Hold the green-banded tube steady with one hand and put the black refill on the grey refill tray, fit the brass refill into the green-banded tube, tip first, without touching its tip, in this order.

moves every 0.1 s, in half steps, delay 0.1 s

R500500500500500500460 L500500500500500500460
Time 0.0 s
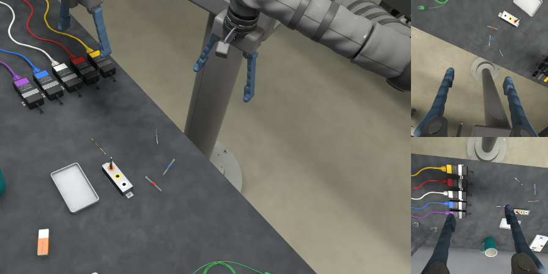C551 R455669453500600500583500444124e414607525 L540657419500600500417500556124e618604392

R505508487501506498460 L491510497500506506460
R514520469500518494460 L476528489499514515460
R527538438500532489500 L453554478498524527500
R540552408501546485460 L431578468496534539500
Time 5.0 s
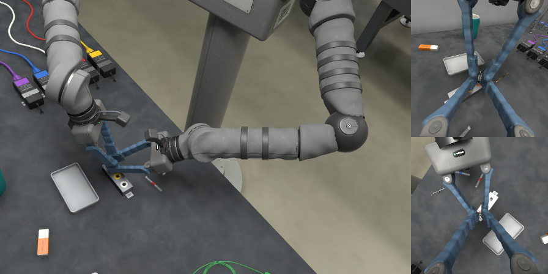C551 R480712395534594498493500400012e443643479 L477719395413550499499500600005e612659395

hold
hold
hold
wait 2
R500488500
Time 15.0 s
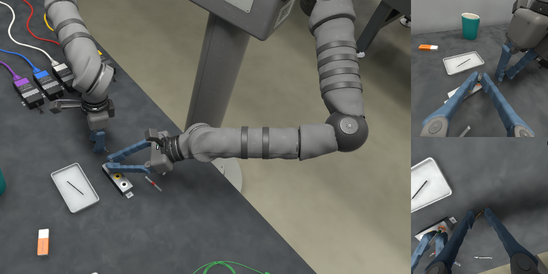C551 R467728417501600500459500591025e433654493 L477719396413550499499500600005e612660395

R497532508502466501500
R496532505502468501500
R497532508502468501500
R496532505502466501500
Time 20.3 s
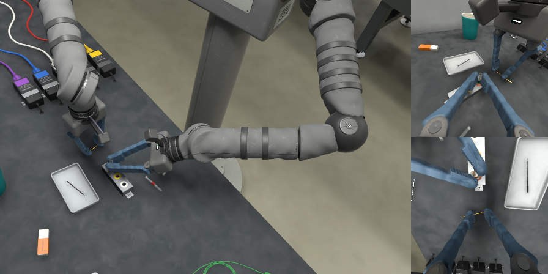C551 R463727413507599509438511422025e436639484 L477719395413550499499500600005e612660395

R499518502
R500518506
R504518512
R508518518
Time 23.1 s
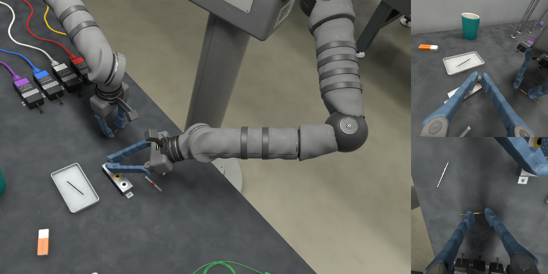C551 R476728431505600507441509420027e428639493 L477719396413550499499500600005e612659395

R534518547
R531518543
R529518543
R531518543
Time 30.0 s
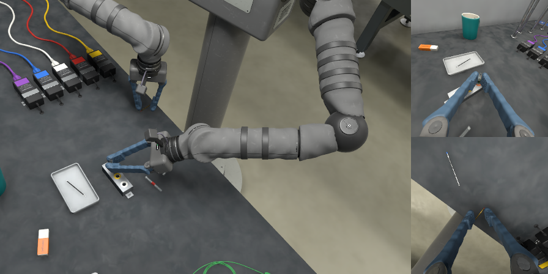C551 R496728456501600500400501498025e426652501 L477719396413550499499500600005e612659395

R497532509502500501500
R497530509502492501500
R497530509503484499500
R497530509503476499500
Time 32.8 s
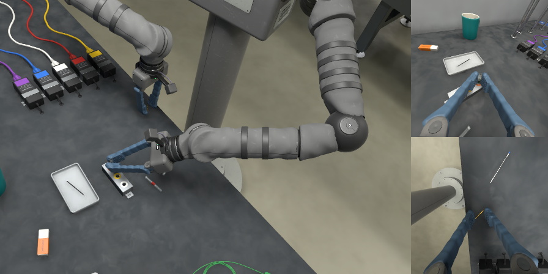C551 R498728455500600500438500421025e427642496 L477719396413550499499500600005e612659395

R505530508503468499500
R505530508503468499500
R504530508503470499500
R504530508503474499500
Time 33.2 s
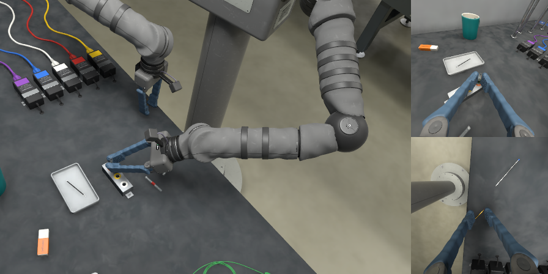C551 R498728455500600500449500414025e427641495 L477719396413550499499500600005e612659395

R504530508504478500500
R502530507504482500500
hold
hold
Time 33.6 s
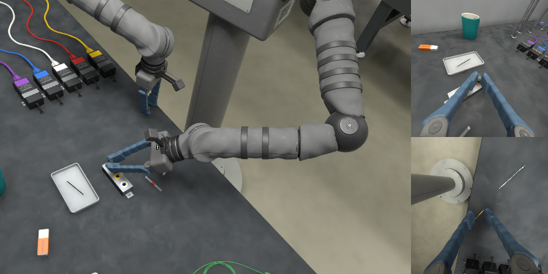C551 R498728455500600500458500409025e428639494 L477719396413550499499500600005e612659395

hold
R502530507503496499500
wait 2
R500518504
R500506500
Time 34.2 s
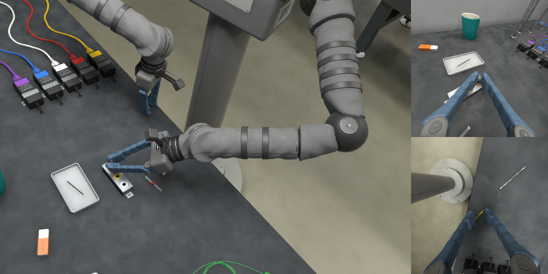C551 R498728455500600500459500409025e428639494 L477719396413550499499500600005e612659395

R498496499
R498490499503500499500
R497488503502508501500
R497488509500518500500
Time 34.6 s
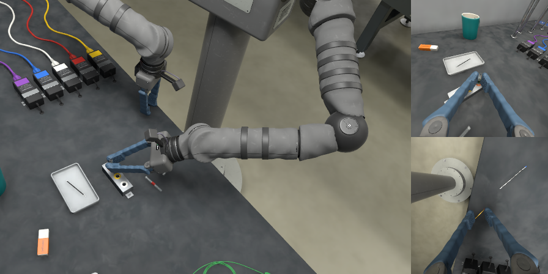C551 R498727455501600501459501409025e428638494 L477719396413550499499500600005e613659395

R495496513500524500500
R494502515498526499500
R496510511
R499516508500510500500
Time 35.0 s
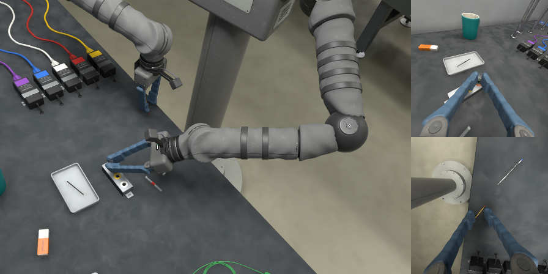C551 R497727457501600500448501414025e426640496 L477719396413550499499500600005e612659395

R497526508
R497532509502500501500
R497532509502492501500
R497532509504484501500
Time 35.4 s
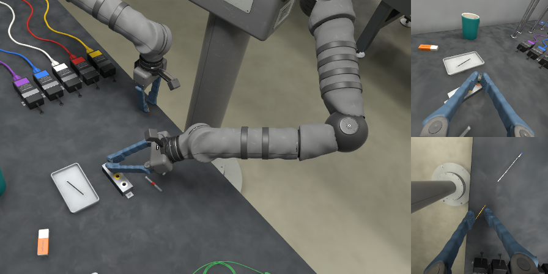C551 R497728458501600500446500416024e426641496 L477719396413550499499500600005e612659395

R497532509504478500500
R497532509503474499500
R497532509503472499500
R499532508503470499500
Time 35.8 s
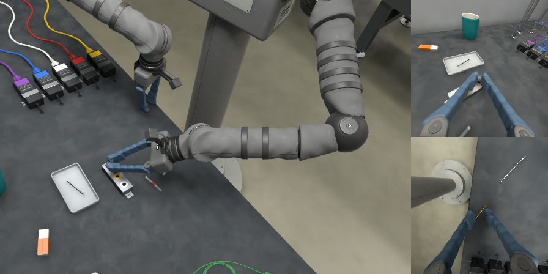C551 R497728458500600500454500411024e426639496 L477719396413550499499500600005e612660395

R499532508503470499500
R501532509503470499500
R502532507503470499500
R502532507503470499500
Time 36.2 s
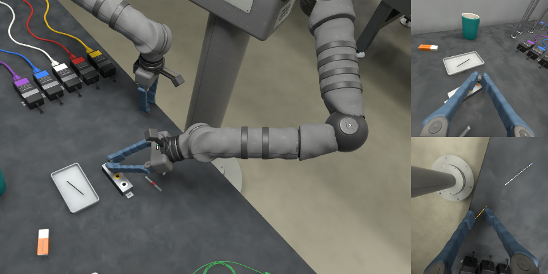C551 R497728458500600500465500406024e426638495 L477719396413550499499500600005e612660395

R502532507503472499500
R504532508503472499500
R504532508503472499500
R504532508503470499500
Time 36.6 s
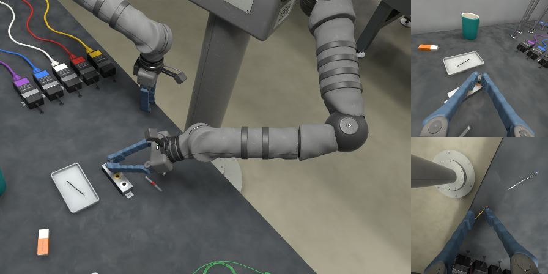C551 R497728458500600500478500402024e427636494 L477719396413550499499500600005e612659395

R504532508503470499500
R503532510503470499500
R503532510503470499500
R503532510503470499500
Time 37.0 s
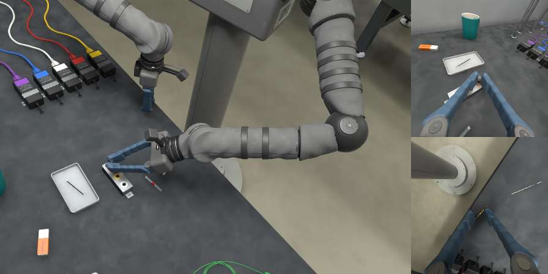C551 R498728459500600500494500400024e427634493 L477719396413550499499500600005e612659395

R503532510504470500500
R501532509504472500500
R501532509503472499500
R503532510503472499500
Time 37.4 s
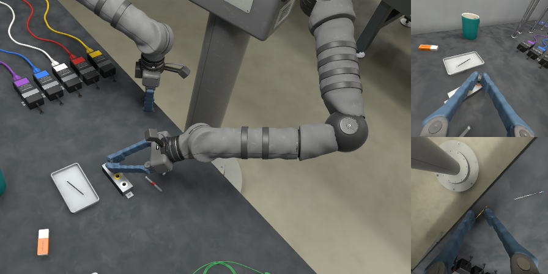C551 R498728459500600500506500400024e428633492 L477719396413550499499500600005e612660395

R503532510504470500500
R503532510504470500500
R502532511503470499500
R504532512503470499500
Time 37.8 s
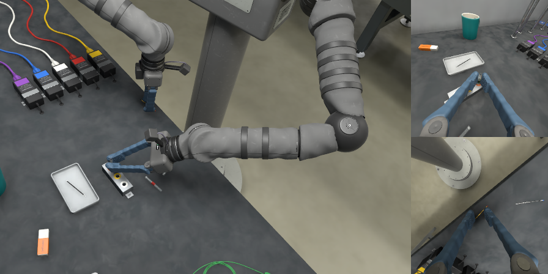C551 R498728459500600500521500402024e428631492 L477719396413550499499500600005e612659395

R504532512504470500500
R502532511504472500500
R502532511504472500500
R502532511504470500500
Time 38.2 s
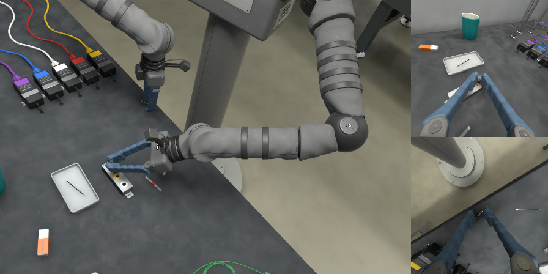C551 R498728459500600500534500406024e429629491 L477719396413550499499500600005e612659395

R501532513504470500500
R503532514504470500500
R501532513504470500500
R503532514504470500500
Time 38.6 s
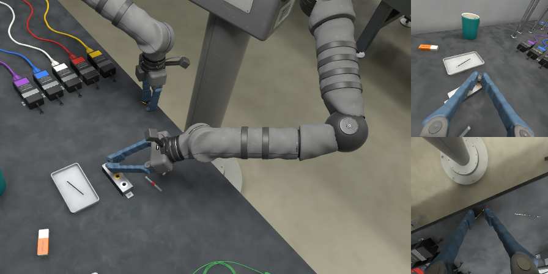C551 R499728459500600500547500412024e429627490 L477719396413550499499500600005e612659395

R501532513504470500500
R501532513504472500500
R501532513504474500500
R501532513504478500500
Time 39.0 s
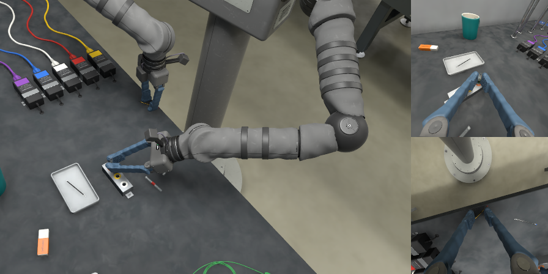C551 R499728460500600500559500419024e430626489 L477719396413550499499500600005e612659395

hold
hold
hold
hold
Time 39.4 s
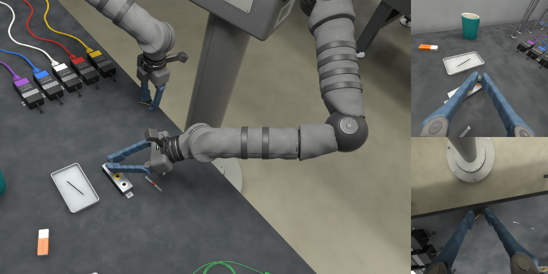C551 R499728460500600500564500423024e430625489 L477719396413550499499500600005e612659395

hold
R500518506
R499506502
R498496499
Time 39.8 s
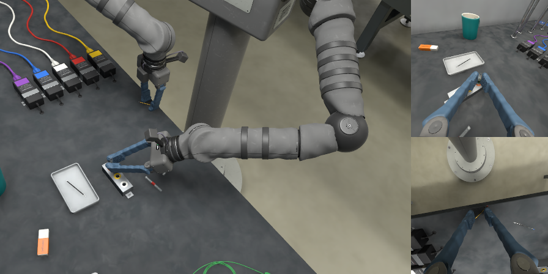C551 R499728460500600500564500423024e430625489 L477719396413550499499500600005e612659395

R499490497502498501490
R497488497500508500500
R496488499500520500500
R494494500500532500500
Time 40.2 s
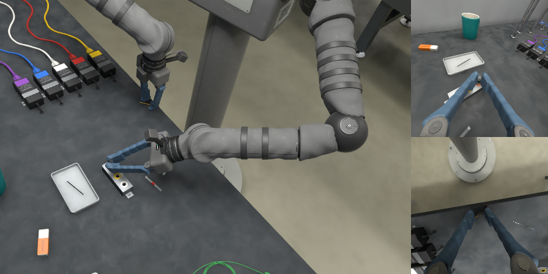C551 R499727460500600502564501423025e430624488 L477719396413550499499500600005e612659395

R493498502500538500500
R491502501499540502500
R490502503497540501500
R493504502497540501500
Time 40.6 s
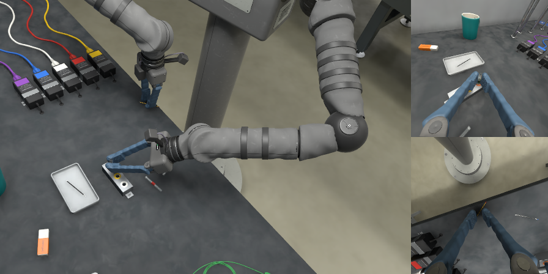C551 R497727460500600501546501411014e428626491 L477719396413550499499500600005e612659395

R495506502498536499500
R497510501500526500500
R497516501
R498526506
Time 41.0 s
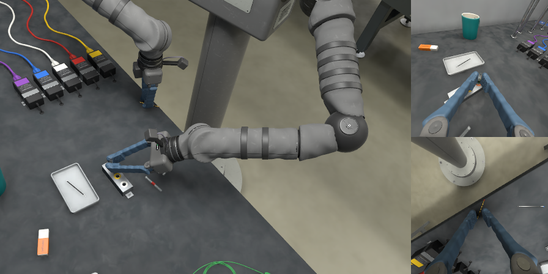C551 R497728460500600501529501404014e427629492 L477719396413550499499500600005e612659395

R497532509502500501500
R497532509503494499500
R497532509504488500500
R497532509504482500500
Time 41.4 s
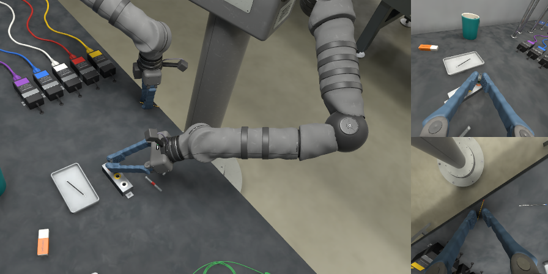C551 R497728460500600500529500404014e427629493 L477719396413550499499500600005e612660395

R497532509504480501500
R497532509502478501500
R497532509502476501500
R497532509503476499500
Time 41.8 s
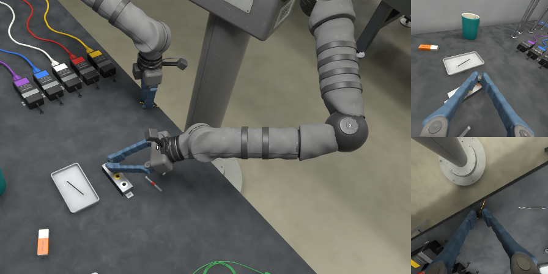C551 R496728460500600500537500407014e428628492 L477719396413550499499500600005e612660395

R497532508504476500500
R497532508504476500500
R499532508504476501500
R499532508502476501500
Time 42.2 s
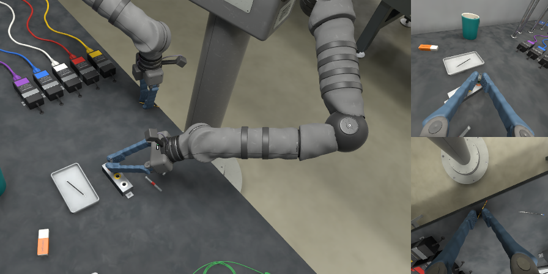C551 R496728460500600500547500412014e428626491 L477719396413550499499500600005e612659395

R498532510503476499500
R498532510503478499500
R500532513504478500500
R500532513504478501500
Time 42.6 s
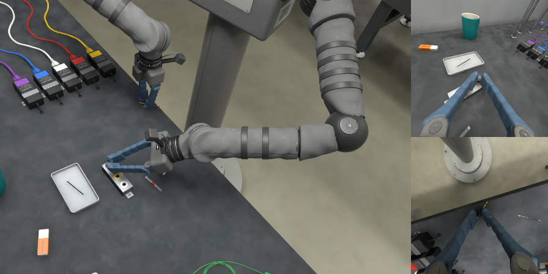C551 R496728460500600500556500417014e428625491 L477719396413550499499500600005e612659395

R500532513504476501500
R500532513504476501500
R500532513504476500500
R499532515504476500500
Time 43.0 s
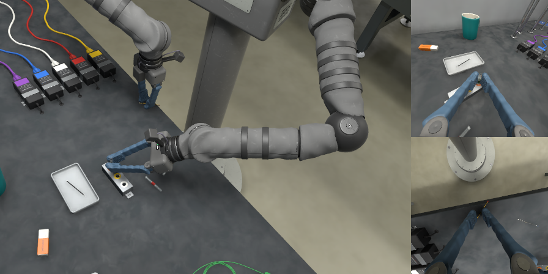C551 R496728461500600500564500424014e429624490 L477719396413550499499500600005e612660395

R499532515504478501500
R499532515504478501500
R499532515504478501500
R497532514504476500500
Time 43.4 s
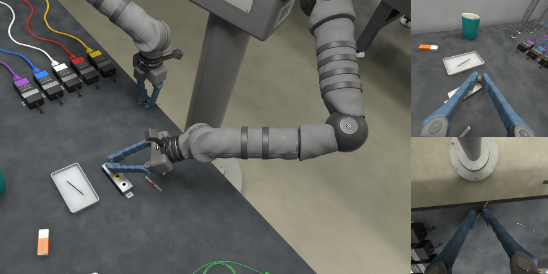C551 R496728461500600500572500431014e429622490 L477719396413550499499500600005e612660395

R496532516504476500500
R496532516504476501500
R496532516504478501500
R496532516504478501500
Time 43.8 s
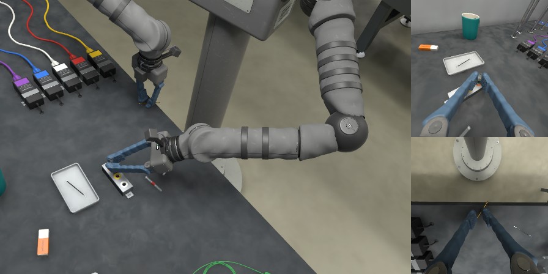C551 R496728461500600500579500439014e430621489 L477719396413550499499500600005e612660395

R496532516504478501500
R496532516504478501500
R496532516504478501500
R494532515504478501500
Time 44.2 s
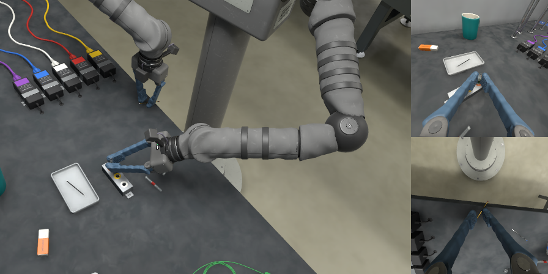C551 R496728462500600500585500448014e430620489 L477719396413550499499500600005e612660395

R494532515504478501500
R494532515504478501500
R494532515504478501500
R494532515504478501500
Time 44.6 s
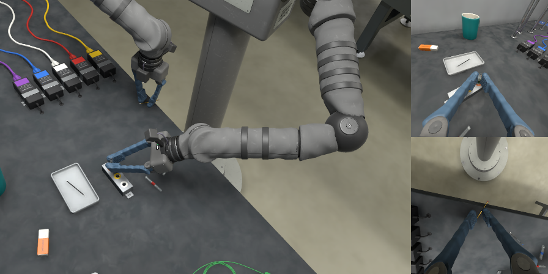C551 R496728462500600500590500457014e431618488 L477719396413550499499500600005e612660395

R494532515504478501500
R494532515504478501500
R494532515504478501500
R493532514504478501500
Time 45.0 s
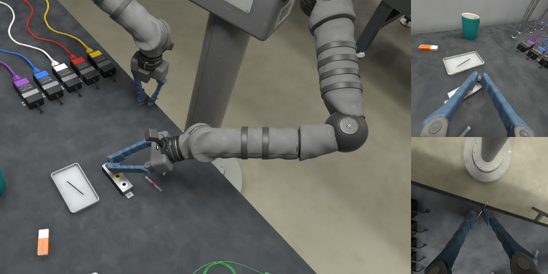C551 R496728462500600500594500467014e431617488 L477719396413550499499500600005e612660395

R493532514504478501500
R493532514504478501500
R493532514504478501500
R493532514502480501500
